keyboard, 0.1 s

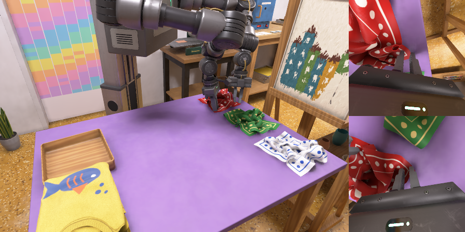R 199 519 930, 24 97 -9, -35 0 -94, 14. L 324 520 1006, -4 97 -26, 99 0 -13, 15. Base. Camera 1335, 0 52 85, 100 0 0

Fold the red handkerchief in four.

R> x1 L> x2
